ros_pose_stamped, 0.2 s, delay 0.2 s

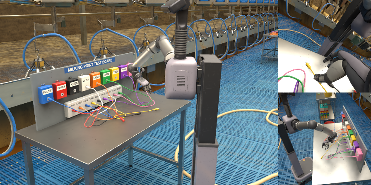R 250 -435 944, -23 -21 -95, -67 75 0, 28, tips 12 11 105, 13 68 105, 6 37 63, -8 34 56. Base. Camera 120 1473 1530, 10 -95 -30, -100 -10 0
pose: {position: {x: 0.2499, y: -0.4348, z: 0.9439}, orientation: {x: 0.352, y: -0.922, z: 0.058, w: 0.149}}
gripper: {position: 0.0284}
thumb: {thumb_x: 0.0123, thumb_y: 0.0111, thumb_z: 0.1045}
index: {index_x: 0.0128, index_y: 0.0677, index_z: 0.1050}
middle: {middle_x: 0.0056, middle_y: 0.0366, middle_z: 0.0627}
ring: {ring_x: -0.0085, ring_y: 0.0342, ring_z: 0.0559}
base: {forward: 0.0000, left: 0.0000, turn_left: 0.000}

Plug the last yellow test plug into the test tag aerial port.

pose: {position: {x: 0.2332, y: -0.4223, z: 0.8911}, orientation: {x: 0.243, y: -0.930, z: 0.070, w: 0.267}}
thumb: {thumb_x: 0.0124, thumb_y: 0.0108, thumb_z: 0.1046}
index: {index_x: 0.0128, index_y: 0.0679, index_z: 0.1051}
middle: {middle_x: 0.0056, middle_y: 0.0366, middle_z: 0.0628}
ring: {ring_x: -0.0084, ring_y: 0.0342, ring_z: 0.0560}
